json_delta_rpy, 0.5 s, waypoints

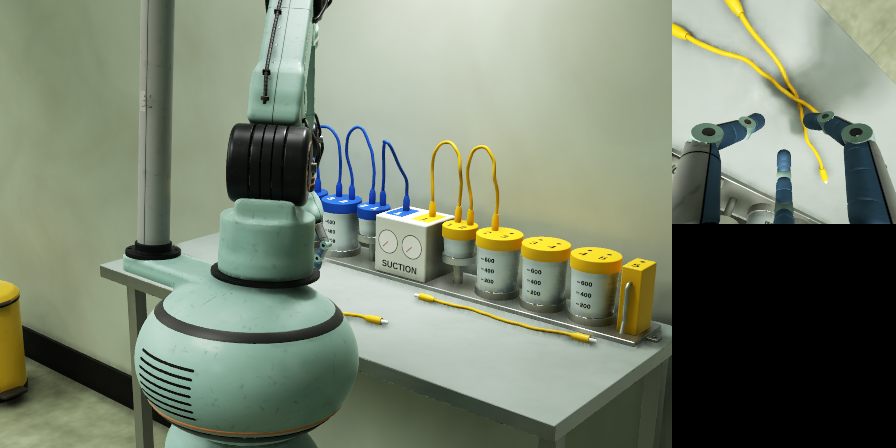R 356 282 83, 0 -4 -100, -12 99 -4, 51, tips 0 -33 146, 29 17 147, -29 17 146. Base. Camera -971 -984 676, 72 64 -27, 66 -75 0

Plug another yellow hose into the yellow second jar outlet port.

{"arm": {"position": {"x": -0.5, "y": 0.3, "z": 0.0}, "thumb": {"thumb_x": 0.0, "thumb_y": 0.2, "thumb_z": 0.4}, "index": {"index_x": 0.2, "index_y": 0.0, "index_z": 0.1}, "middle": {"middle_x": -0.9, "middle_y": 0.3, "middle_z": -0.1}}, "base": {"forward": 1.0, "left": -83.0, "turn_left": -0.1}}
